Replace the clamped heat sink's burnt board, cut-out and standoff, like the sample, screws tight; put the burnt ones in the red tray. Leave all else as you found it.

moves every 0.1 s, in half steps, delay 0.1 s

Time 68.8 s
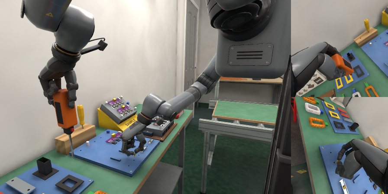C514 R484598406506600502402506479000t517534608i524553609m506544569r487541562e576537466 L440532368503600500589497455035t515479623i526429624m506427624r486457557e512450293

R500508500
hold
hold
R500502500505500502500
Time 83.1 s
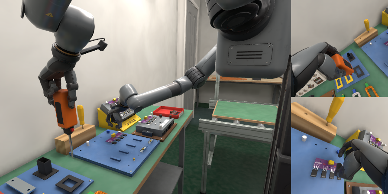C514 R457592456500600500431500572009t517529607i526564609m506544575r487540567e561529462 L440532368503600500589497455035t516480624i526429625m506427624r486457557e512450293

R501516502500500500500
hold
hold
hold
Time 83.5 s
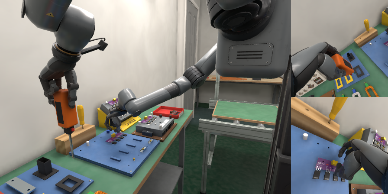C514 R456596456500600500431500572009t517529607i526564609m506544575r487540567e559528460 L440532368503600500589497455035t516480624i526429625m506427624r486457557e512450293

R500512500
R499526498 Lt507449475m500527488
R501530497e492494493
R502528499e489492501
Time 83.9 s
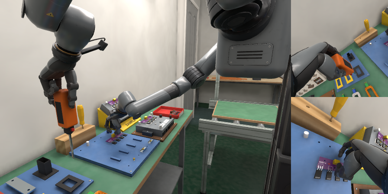C514 R456599456500600500431500572009t517529607i526564609m506544575r487540567e559528458 L440532368503600500589497455035t515479623i526429625m506427624r486457557e512450293

R501516502e492494502
R501506502
hold
hold
Rt500502500i500497500
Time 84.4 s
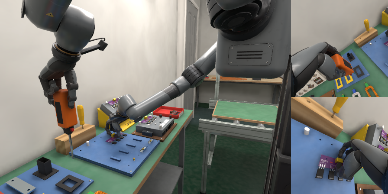C514 R456602456500600500431500572009t517529607i526564609m506544575r487540567e557526458 L440532368503600500589497455035t514479623i526429625m506427624r486457557e512450293

Rt500504500i500495500
Ri500495500
Ri500495500
Rt500502500i500495500
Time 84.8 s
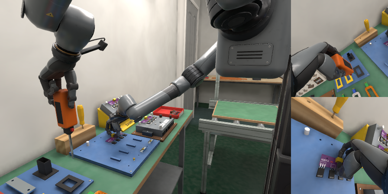C514 R456602456500600500431500572003t517532607i525559609m506544575r487540567e557527458 L440532368503600500589497455035t514479623i526429625m506427624r486457557e512450293

Rt500498500i500499499
Rt501502498i500497497m500500499r500500499
Rt501507497i499494496m500500497r500500497
R500498500t501509496i499492496
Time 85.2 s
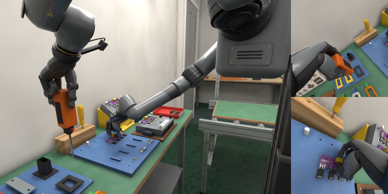C514 R456602456500600500431500572003t517532607i525557608m506544574r487540566e557527458 L440532368503600500589497455035t514479623i526429625m506427624r486457557e512450293

R500490500m500500497r500500497
R503478501t501509497i499491496m500500497r500500497
R507460501m500500497r500500497
R515444503t502510497i499490495m500500497r500500497
